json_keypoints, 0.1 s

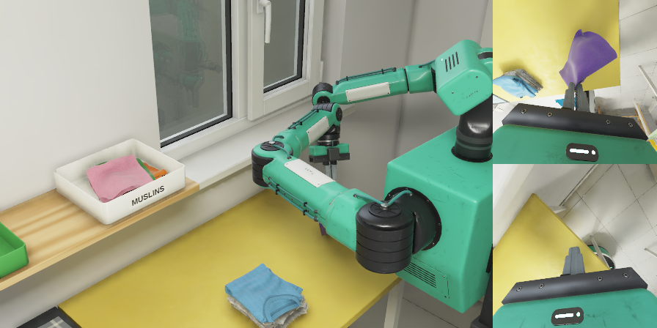R 681 -257 957, 0 1 -100, -49 -87 -1, 0. L 524 -135 966, -35 21 -91, -47 -88 -2, 4. Base. Camera -458 1077 1907, 65 -58 -49, -67 -75 0
{"right": {"points": [680.8, -257.6, 1076.5, 686.2, -248.2, 956.6, 676.3, -265.6, 956.4]}, "left": {"points": [566.2, -160.3, 1075.3, 518.4, -144.9, 965.7, 529.6, -124.1, 966.3]}, "base": [0.0, 0.0, 0.000]}

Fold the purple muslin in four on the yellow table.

{"right": {"points": [681.1, -257.8, 1076.5, 686.6, -248.2, 956.6, 676.5, -265.9, 956.4]}, "left": {"points": [568.3, -165.0, 1082.7, 516.4, -144.7, 975.7, 529.5, -123.2, 976.4]}, "base": [-0.1, 0.0, 0.000]}
